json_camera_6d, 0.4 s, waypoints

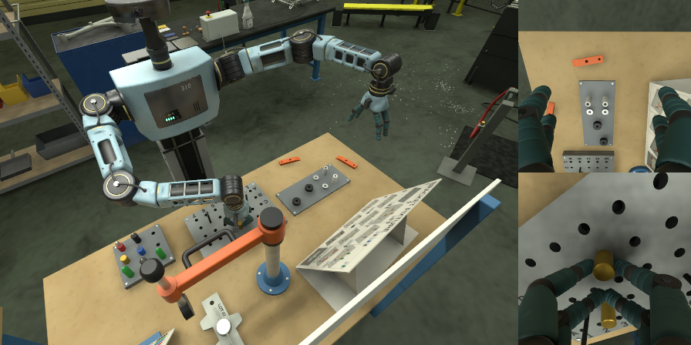R -73 170 946, 3 55 84, -100 7 -1, 16, tips 19 -17 130, 19 15 130, -19 6 127, -19 -6 127. L 395 -172 951, 5 67 74, 54 61 -58, 112, tips 19 66 131, 19 -66 131, -19 -66 131, -19 66 131. Base. Camera 862, -5 -67 -74
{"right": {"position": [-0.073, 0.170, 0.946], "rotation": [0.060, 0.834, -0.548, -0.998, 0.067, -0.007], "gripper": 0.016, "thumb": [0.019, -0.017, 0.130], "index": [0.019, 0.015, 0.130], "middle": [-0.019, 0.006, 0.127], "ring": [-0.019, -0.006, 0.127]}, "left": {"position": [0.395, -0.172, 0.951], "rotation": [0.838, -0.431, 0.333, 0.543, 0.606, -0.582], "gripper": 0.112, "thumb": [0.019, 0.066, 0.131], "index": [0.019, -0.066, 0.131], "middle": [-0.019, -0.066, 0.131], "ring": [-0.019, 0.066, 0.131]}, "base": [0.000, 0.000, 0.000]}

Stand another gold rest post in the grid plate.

{"right": {"position": [-0.078, 0.128, 0.898], "rotation": [0.061, 0.836, -0.545, -0.998, 0.070, -0.003], "gripper": 0.025, "thumb": [0.019, -0.021, 0.130], "index": [0.019, 0.020, 0.131], "middle": [-0.019, 0.010, 0.127], "ring": [-0.019, -0.010, 0.128]}, "left": {"position": [0.395, -0.172, 0.950], "rotation": [0.839, -0.427, 0.336, 0.542, 0.607, -0.581], "gripper": 0.112, "thumb": [0.019, 0.066, 0.131], "index": [0.019, -0.066, 0.131], "middle": [-0.019, -0.066, 0.131], "ring": [-0.019, 0.066, 0.131]}, "base": [0.001, -0.001, 0.000]}
